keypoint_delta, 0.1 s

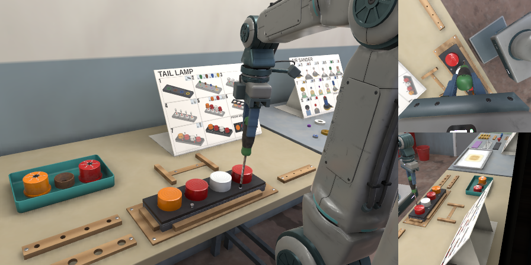R 139 279 691, 1 100 0, 12 0 -99, 31. Base. Camera 1351, 2 40 92, 100 -6 0

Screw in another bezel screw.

R500506498520500488476500513 B500500500
